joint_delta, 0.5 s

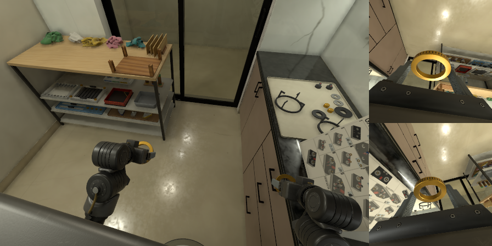R joints -8 5 -4 139 11 -96 -6, 421 -273 190, 56 0 -83, -1 100 0, 75. L joints -8 5 -5 139 11 -96 -4, 420 270 189, 56 0 -83, 0 100 0, 91. Torso joints 938. Base. Camera 125 19 770, 63 16 -76, 25 -97 0

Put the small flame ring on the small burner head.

R500500500501500500500494 L502500499499497500504494 B500500383
